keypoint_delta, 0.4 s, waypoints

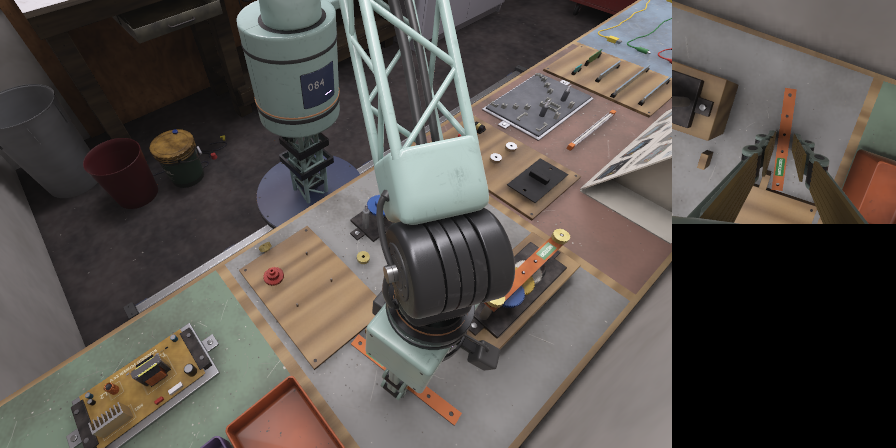R 83 622 176, 0 100 0, -64 0 -77, 33. Camera 648, -3 79 61, 100 4 0

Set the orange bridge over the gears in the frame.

R500505501494500491507500506
